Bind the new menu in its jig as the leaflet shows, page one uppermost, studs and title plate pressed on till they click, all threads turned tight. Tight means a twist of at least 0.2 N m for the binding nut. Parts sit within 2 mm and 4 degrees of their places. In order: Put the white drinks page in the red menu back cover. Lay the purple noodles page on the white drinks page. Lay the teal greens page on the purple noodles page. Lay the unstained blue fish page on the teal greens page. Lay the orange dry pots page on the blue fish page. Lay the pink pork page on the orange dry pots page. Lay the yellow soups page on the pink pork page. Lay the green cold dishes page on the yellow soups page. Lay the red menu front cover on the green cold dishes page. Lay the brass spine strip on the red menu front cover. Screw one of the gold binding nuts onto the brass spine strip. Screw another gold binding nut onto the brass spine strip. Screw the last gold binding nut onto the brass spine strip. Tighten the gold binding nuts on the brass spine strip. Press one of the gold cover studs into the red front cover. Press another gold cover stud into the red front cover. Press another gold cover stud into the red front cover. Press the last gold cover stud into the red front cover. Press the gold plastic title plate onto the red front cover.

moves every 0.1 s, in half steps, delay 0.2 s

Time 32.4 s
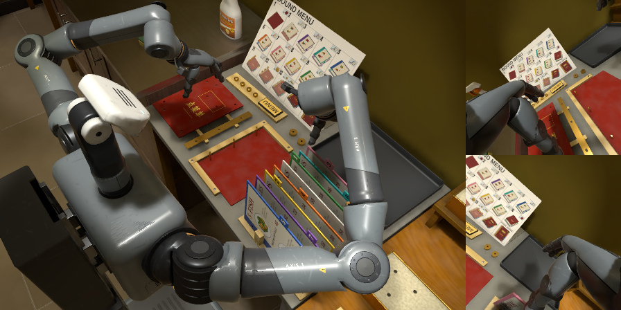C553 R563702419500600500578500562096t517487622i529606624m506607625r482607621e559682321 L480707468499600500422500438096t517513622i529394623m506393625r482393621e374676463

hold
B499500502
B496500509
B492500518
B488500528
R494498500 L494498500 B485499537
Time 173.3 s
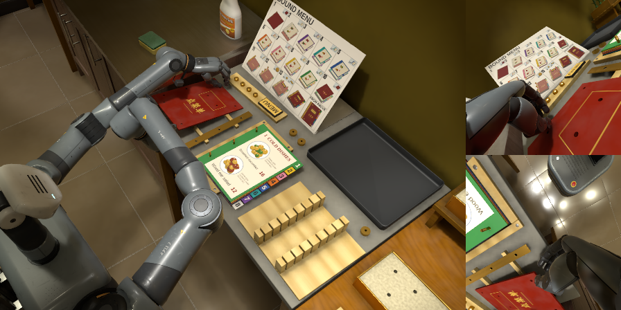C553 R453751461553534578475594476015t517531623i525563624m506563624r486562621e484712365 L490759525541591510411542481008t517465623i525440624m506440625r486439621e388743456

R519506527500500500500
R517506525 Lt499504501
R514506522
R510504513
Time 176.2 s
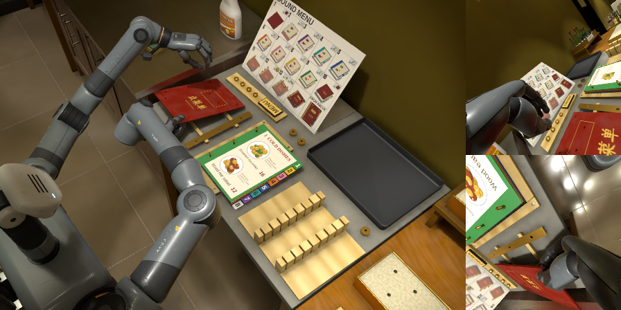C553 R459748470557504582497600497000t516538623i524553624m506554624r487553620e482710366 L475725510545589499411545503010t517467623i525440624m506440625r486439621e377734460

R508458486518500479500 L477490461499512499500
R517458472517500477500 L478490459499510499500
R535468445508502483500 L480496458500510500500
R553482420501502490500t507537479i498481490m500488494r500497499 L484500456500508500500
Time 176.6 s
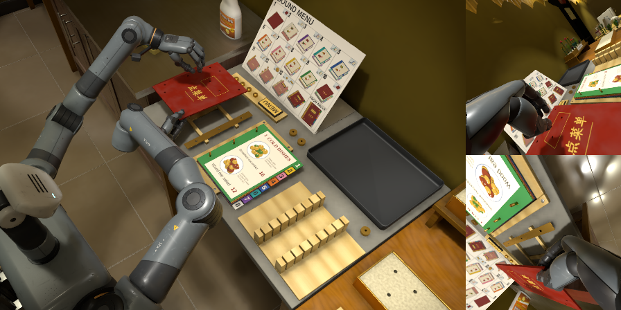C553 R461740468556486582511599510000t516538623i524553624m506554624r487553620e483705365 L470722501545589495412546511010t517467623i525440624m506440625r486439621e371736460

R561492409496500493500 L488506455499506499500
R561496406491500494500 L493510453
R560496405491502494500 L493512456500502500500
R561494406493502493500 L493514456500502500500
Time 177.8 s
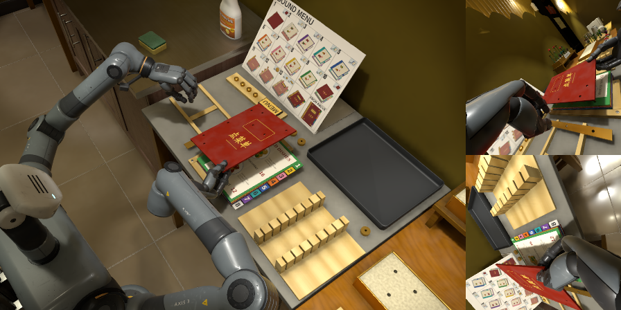C553 R496735412553488584526597497000t516538623i524553623m506554624r487553620e509695310 L465729475546589493413546516010t517467623i525440624m506440625r486439621e355746456

R511504483501502499500 L498504490
L499502496
Rt508537479i499482491
hold
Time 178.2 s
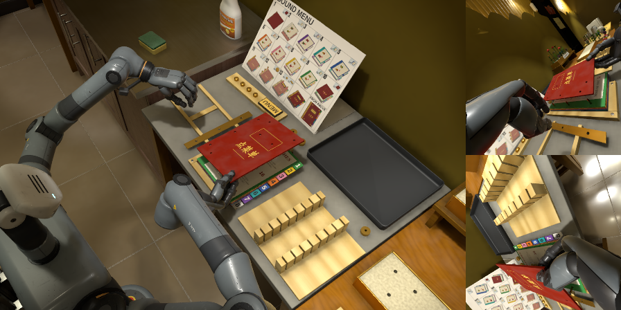C553 R500737406554488584526597497000t516538623i524553623m506554624r487553620e510696299 L465730472546589492413546516010t517467623i525440624m506440625r486439621e353747456

hold
hold
R499506499
R500516497
R501524496500498500500
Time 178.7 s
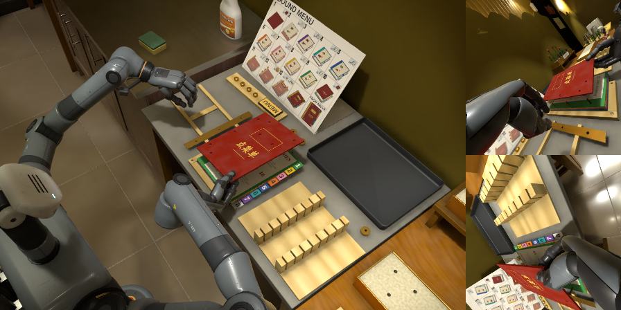C553 R500737406554488583526596497000t517538623i524553624m506553624r487553620e510696300 L465730472546589492413546516010t517467623i525440624m506440625r486439621e353747456

R500526494501498501500
R499522496
R499516499
R500512497
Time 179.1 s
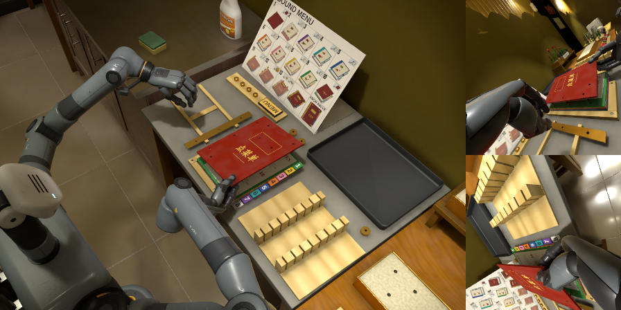C553 R500741406553489584525597497000t517538623i524554624m506553624r487553620e510697300 L465730472546589492413546516010t517467623i525440624m506440625r486439621e353747456

R501508499
hold
R500504503
R499504501
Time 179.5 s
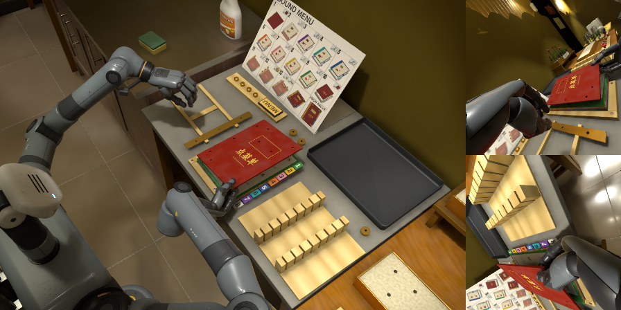C553 R500744405553489584525597497000t517538623i524554624m506553624r487553620e511699300 L465730472546589492413546516010t517467623i525440624m506440625r486439621e353747456

R496504499
R497504497
R501504499
R501504499496500501500
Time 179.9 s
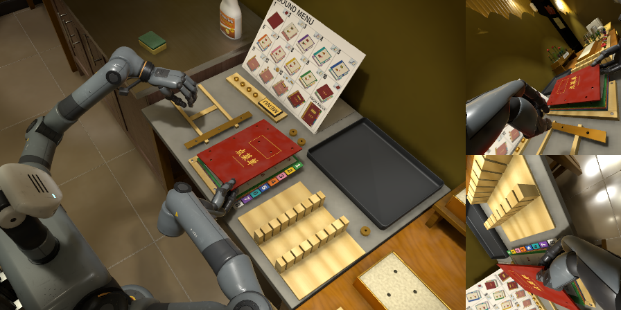C553 R500745406553489584525597497000t517538623i524554624m506553624r487553620e511699301 L465730472546589492413546516010t517467623i525440624m506440625r486439621e353747456

R501504499492502503500
R501504501489502503500
R501504501489502503500
R500502500487504504500
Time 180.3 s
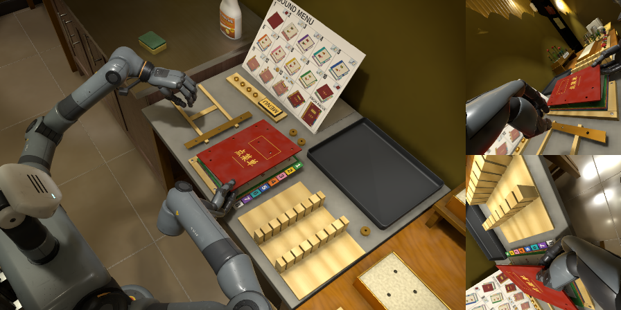C553 R500746405554491584524597495000t517538623i524554624m506553624r487552620e511699301 L465730472546589492413546516010t517467623i525440624m506440625r486439621e353747456

R500502500487504504500
R500500500485502507500t507537478m500489493r500500501e494488511
R499500499485504510500
R500500500483506511500
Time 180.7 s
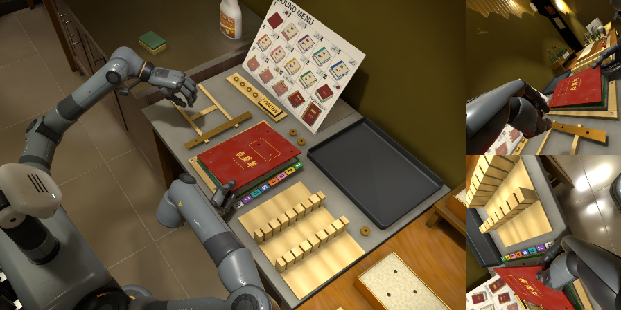C553 R500747406556503583520596483000t517539623i524554624m506552624r487552620e511698303 L465730472546589492413546516010t517467623i525440624m506440625r486439621e353747456

R501502499480506511500t507536479i498480490m500488493r500497499
R501500499480504511500
R500500500483506511500
R500500500486504509500
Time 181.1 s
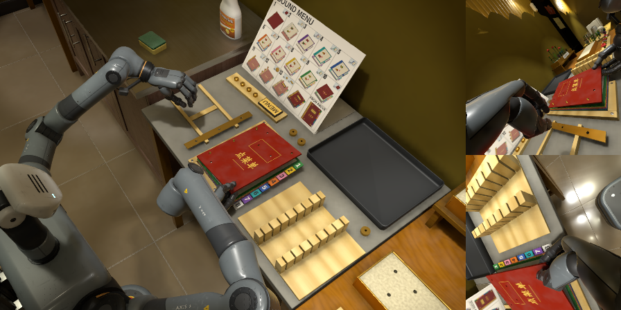C553 R500748406558519579511594469000t517540622i524555624m506553624r487552621e510696306 L465730472546589492413546516010t517467623i525440624m506440625r486439621e353747456

R500502500490502507500
R501500499496502504500t506534480i498477489m500487493r500497499
hold
hold
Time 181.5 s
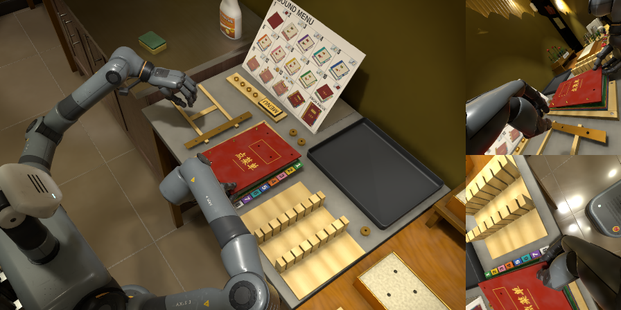C553 R501749405558532575504591459000t518541622i524556624m506553624r487552621e510696309 L465730472546589492413546516010t517467623i525440624m506440625r486439621e353747456

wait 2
R500500500497500500500t502518492i499488495m500493496r500498499
Rt501500500i500499500m500499500r500499500
Rt500499500i500501500m500501500r500501500
R500500497t500499500i500501500m500502500r500502500
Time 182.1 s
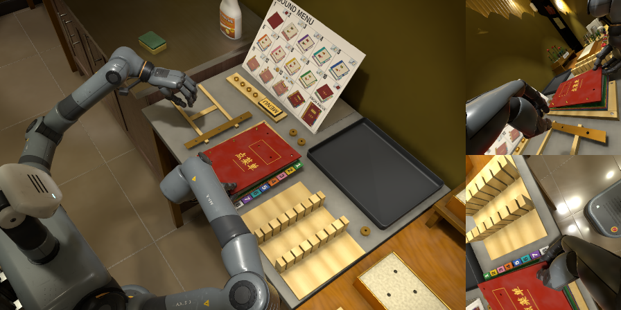C553 R501749405559533574503591458000t518541622i524557625m506554624r487551621e510696309 L465730472546589492413546516010t517467623i525440624m506440625r486439621e353747456

R493500485t500499499i500502499m500502499r500503500
R486498469t500498499i500502499m500502499r500503500
R477494455t500497500i500503500m500503500r500504500
R473490448i500502500
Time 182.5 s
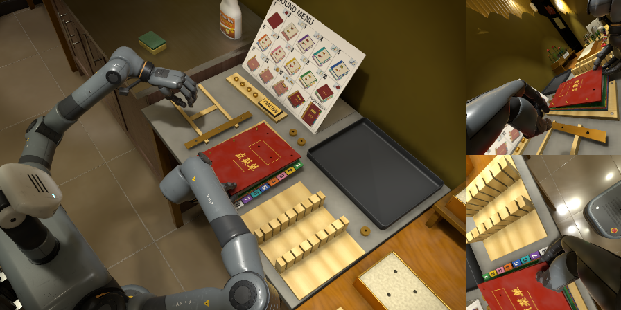C553 R500749404559533574503590457003t518538622i525560625m506556624r487553621e510696309 L465730472546589492413546516010t517467623i525440624m506440625r486439621e353747456

R474468446m500501500
R480444452i500499500m500501500r500504500e483474452
R488426472t499498501
R496420490m500501500r500503500
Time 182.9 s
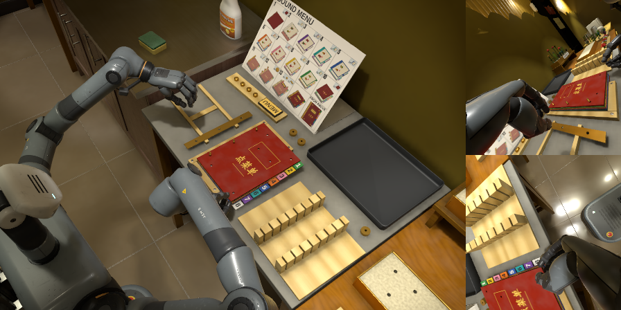C553 R496748395559533574503590457009t518536622i525562625m506559624r487557621e509694300 L465730472546589492413546516010t517467623i525440624m506440625r486439621e353747456

R499434501t499498501m500501500
R500456503r500501500
R501478501
hold
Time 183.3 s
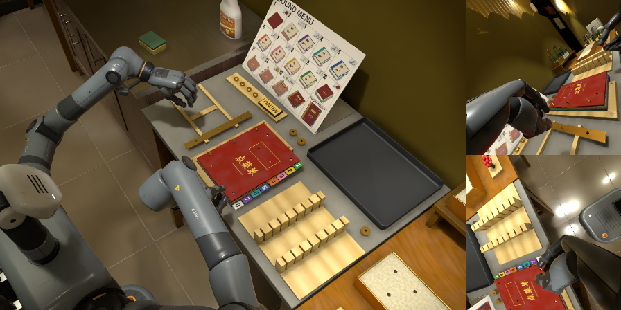C553 R494731390559533574503590457011t517533623i525561625m506560624r486561621e506690295 L465730472546589492413546516010t517467623i525440624m506440625r486439621e353747456

hold
R500500500
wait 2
R500498500 L500498500
R500492500e499490499 L500492500e500492500
R500486500e499482499 L500486500e500484500
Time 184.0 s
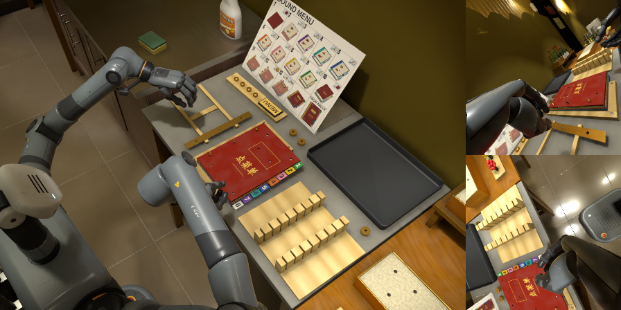C553 R494728390559533574503590457012t517533623i525561625m506561624r486561621e506689295 L465730472546589492413546516010t517467623i525440624m506440625r486439621e353747456

R500478500e499476499 L499478499e500478500
R499472499e500472500 L499472499e500472500
R500466500e500466500 L500464500e500464500
R500460500e500462500 L500458500e503460500
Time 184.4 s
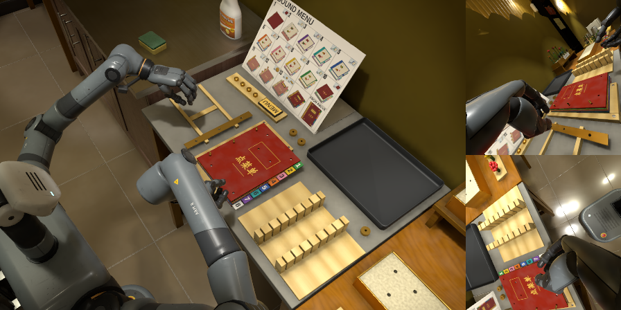C553 R494726390559533574503590457012t517533623i525561625m506561624r486561621e505686294 L465728472546589492413546516010t517467623i525440624m506440625r486439621e353744456

R500452500e499460499 L500454500e504458501
R500454500e499460499 L500454500e504458501
R500458500e500462500 L500458500e501460501
R499460499e500462500 L501460499e500460500
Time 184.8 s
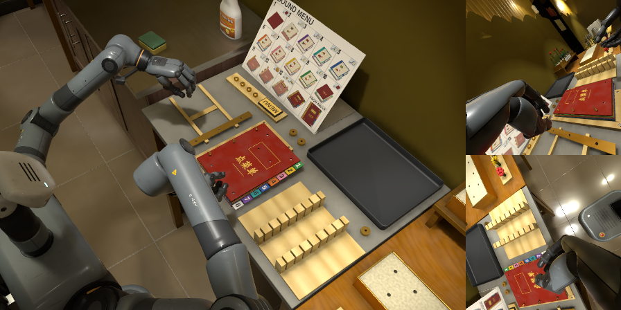C553 R494716390559533574503590457012t517533623i525561625m506561624r486561621e505678294 L465718472546589492413546516010t517467623i525440624m506440625r486439621e353736456

R499462499e500462500 L501462499e500460500
R500464500e500462500 L499464499e500462500
R500462500e500462500 L499462499e500462500
R500462500e500462500 L500462500e501462499
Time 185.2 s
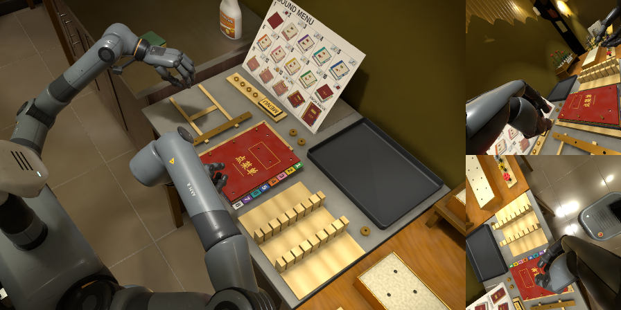C553 R494707390559533574503590457012t517533623i525561625m506561624r486561621e505669294 L465709472546589492413546516010t517467623i525440624m506440625r486439621e353727456

R500460500e500460500 L500460500e503460500
R500460500e500460500 L500460500e500460500
R500462500e500462500 L500460500e500460500
R500462500e500462500 L500462500e500462500
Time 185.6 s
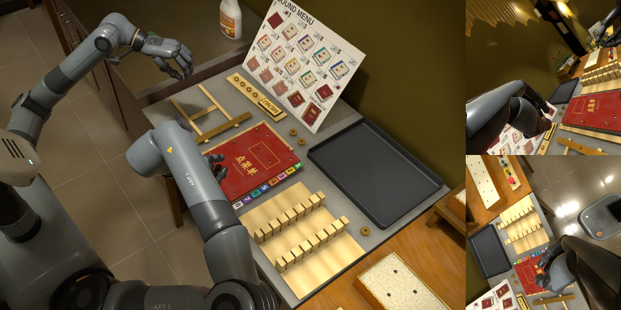C553 R494699390559533574503590457012t517533623i525561625m506561624r486561621e505661294 L465701472546589492413546516010t517467623i525440624m506440625r486439621e354719456

R500462500e500462500 L500462500e500462500
R499462499e500462500 L500462500e500462500
R499462499e500462500 L500462500e500462500
R500460500e500462500 L500460500e500462500
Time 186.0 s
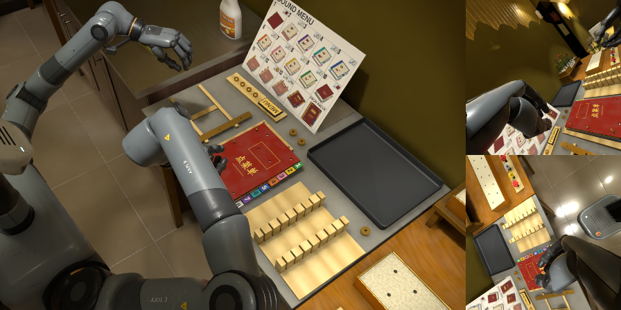C553 R494690390559533574503590457012t517533623i525561625m506561624r486561621e505652294 L465692472546589492413546516010t517467623i525440624m506440625r486439621e353710456

R500464500e500462500 L500464500e500464500
R500464500e500462500 L500464500e500464500
R500462500e500462500 L499462499e500462500
R500460500e501462499 L499462499e500462500
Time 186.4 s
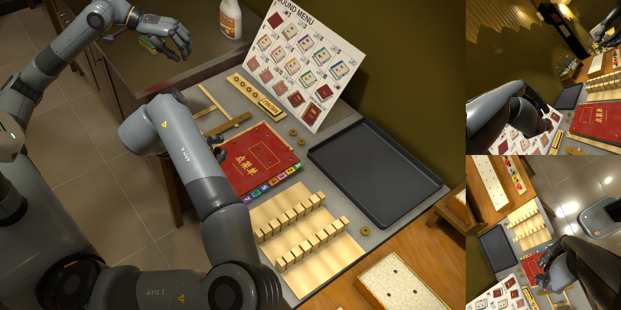C553 R494682390559533574503590457012t517533623i525561625m506561624r486561621e505644294 L465684472546589492413546516010t517467623i525440624m506440625r486439621e354702456

R500462500e501462499 L500462500e500462500
R500464500e500462500 L500462500e500460500
R500464500e500462500 L500462500e500462500
R500460500e500462500 L500460500e503462500
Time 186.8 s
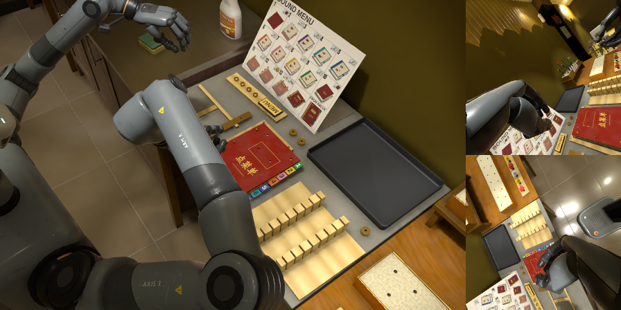C553 R494674390559533574503590457012t517533623i525561625m506561624r486561621e505636294 L465676472546589492413546516010t517467623i525440624m506440625r486439621e353694456

R499460499e501462499 L500462500e500462500
R499460499e500460500 L500460500e500460500
R500460500e500460500 L500460497e500460500
R500460500e500460500 L499460499e500460500
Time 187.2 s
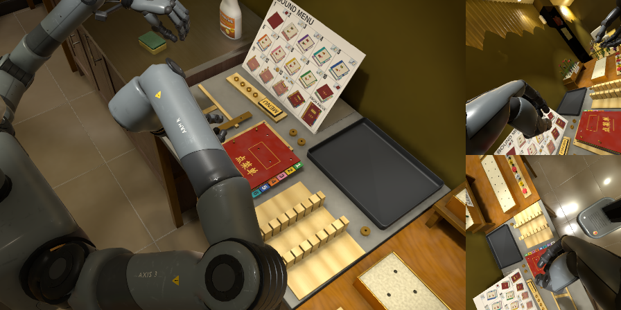C553 R494665390559533574503590457012t517533623i525561625m506561624r486561621e505627294 L465668472546589492413546516010t517467623i525440624m506440625r486439621e354685456

R500462500e501462499 L500462500e500460500
R500462500e501462499 L500460500e500460500
R500460500e500460500 L500460500e500460500
R500460500e500460500 L500460500e500460500
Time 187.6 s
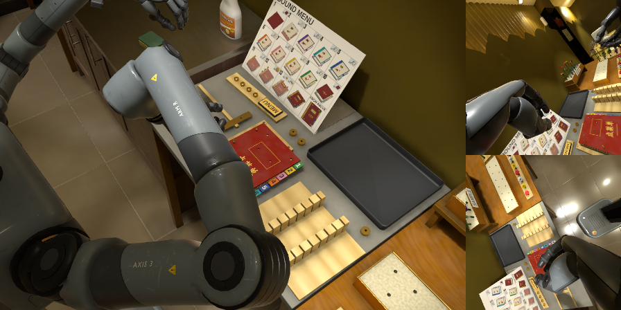C553 R494657390559533574503590457012t517533623i525561625m506561624r486561621e505619294 L465659472546589492413546516010t517467623i525440624m506440625r486439621e353677456

R500460500e500460500 L500460500e501460501
R500462500e501462499 L500462500e500462500
R500464500e501462499 L500464500e500462500
R499470499e501462499 L500470500e499466499
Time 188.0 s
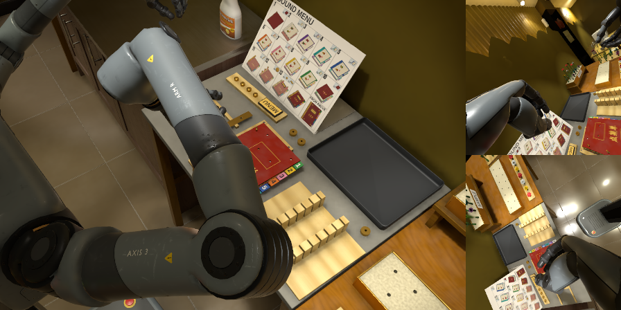C553 R494648390559533574503590457012t517533623i525561625m506561624r486561621e505610294 L465650472546589492413546516010t517467623i525440624m506440625r486439621e353668456

R499476499e501468499 L499476499e497470497
R500484500e501480499 L499484499e499480499
R500490500e500490500 L500492500e500490500
hold
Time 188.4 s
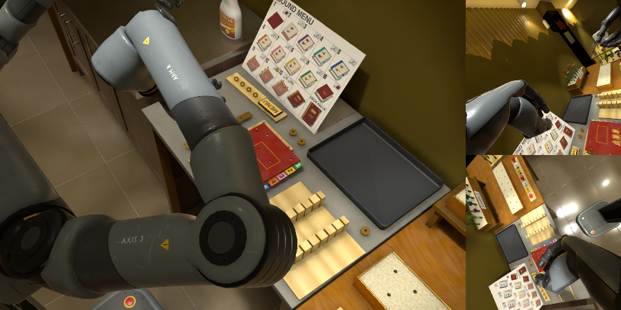C553 R494641390559533574503590457012t517533623i525561625m506561624r486561621e505602294 L465644472546589492413546517010t517467623i525440624m506440625r486439621e353661456

hold
hold
hold
B500500499
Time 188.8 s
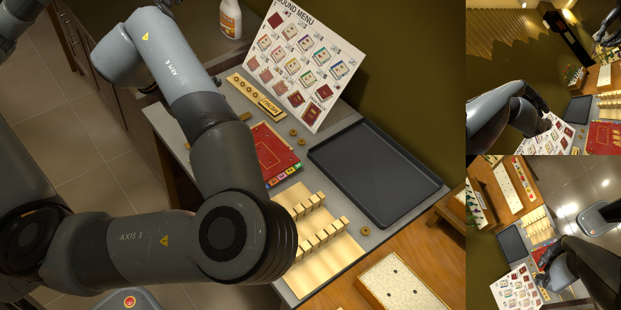C553 R494640390559533574503590457012t517533623i525561625m506561624r486561621e505601295 L465643472546589492413546516010t517467623i525440624m506440625r486439621e353659456

B500500493
B499500481
R501500499 B498500465
R504500496 L504498496500502500500 B498500451
R504500493 B497500441
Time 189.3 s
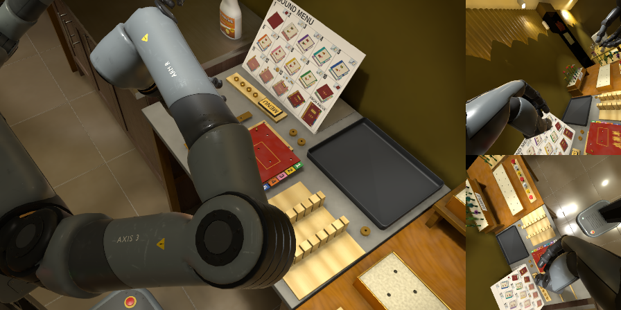C553 R494640388560533573502590457012t517533623i525561625m506561624r486561621e504601292 L468643471546589491413546518010t517467623i525440624m506440625r486439621e355659456

L506498494 B497500434
L501500496 B497500429
R499498499 B496500425
B496500425
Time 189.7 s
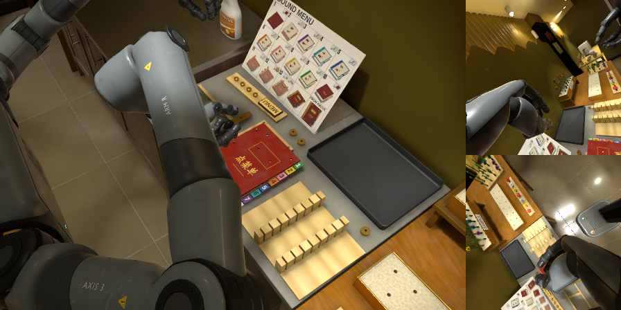C553 R502641369572533561495590457012t517533623i525561625m506561624r486561621e495601273 L489643455543589483418546533010t517467623i525440624m506440625r486439621e376659460

B497500427
B497500433
B497500441
B497500452
